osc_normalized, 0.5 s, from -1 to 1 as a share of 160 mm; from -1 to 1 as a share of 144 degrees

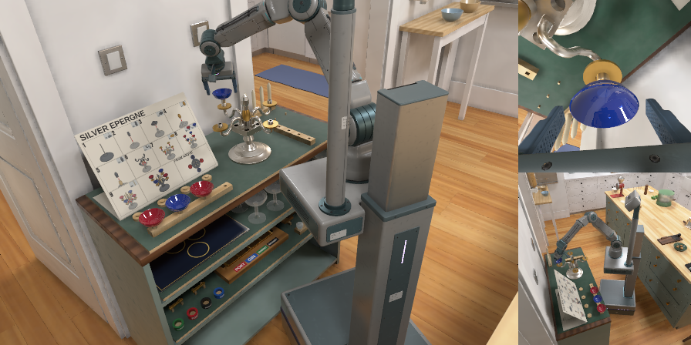R 586 277 248, 36 -16 -92, 35 94 -2, 94. Base. Camera -857 610 839, 79 -25 -55, -34 -94 -7

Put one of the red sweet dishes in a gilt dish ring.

[-0.516, 0.278, -0.055, 0.000, 0.000, 0.000, -0.70, 0.000, 0.000, 0.000]
